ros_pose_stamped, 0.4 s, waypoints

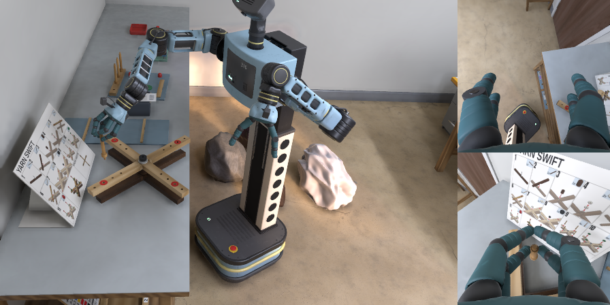R 702 -56 246, 75 8 -66, 11 -99 0, 0, tips 19 -6 130, 19 7 130, -19 13 131, -19 -12 131. L 402 471 436, 42 24 -88, 73 -67 16, 112, tips 19 66 131, 19 -66 131, -19 -66 131, -19 66 131. Base. Camera 1076 1238 1196, -48 -63 -61, -83 56 7
right_pose: {position: {x: 0.7021, y: -0.0560, z: 0.2456}, orientation: {x: -0.908, y: -0.051, z: -0.414, w: 0.021}}
right_gripper: {position: 0.0000}
right_thumb: {thumb_x: 0.0188, thumb_y: -0.0064, thumb_z: 0.1303}
right_index: {index_x: 0.0186, index_y: 0.0071, index_z: 0.1304}
right_middle: {middle_x: -0.0186, middle_y: 0.0134, middle_z: 0.1313}
right_ring: {ring_x: -0.0186, ring_y: -0.0117, ring_z: 0.1312}
left_pose: {position: {x: 0.4020, y: 0.4710, z: 0.4355}, orientation: {x: -0.878, y: -0.409, z: -0.247, w: 0.023}}
left_gripper: {position: 0.1117}
left_thumb: {thumb_x: 0.0186, thumb_y: 0.0661, thumb_z: 0.1310}
left_index: {index_x: 0.0186, index_y: -0.0661, index_z: 0.1311}
left_middle: {middle_x: -0.0186, middle_y: -0.0661, middle_z: 0.1311}
left_ring: {ring_x: -0.0186, ring_y: 0.0661, ring_z: 0.1310}
base: {forward: 0.0000, left: 0.0000, turn_left: 0.000}

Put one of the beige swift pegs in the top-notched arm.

right_pose: {position: {x: 0.7403, y: 0.0254, z: 0.2337}, orientation: {x: -0.895, y: -0.147, z: -0.416, w: 0.070}}
right_thumb: {thumb_x: 0.0188, thumb_y: -0.0048, thumb_z: 0.1296}
right_index: {index_x: 0.0186, index_y: 0.0038, index_z: 0.1288}
right_middle: {middle_x: -0.0186, middle_y: 0.0074, middle_z: 0.1291}
right_ring: {ring_x: -0.0186, ring_y: -0.0055, ring_z: 0.1287}
left_pose: {position: {x: 0.4020, y: 0.4714, z: 0.4353}, orientation: {x: -0.878, y: -0.409, z: -0.247, w: 0.022}}
base: {forward: -0.0001, left: 0.0001, turn_left: 0.000}
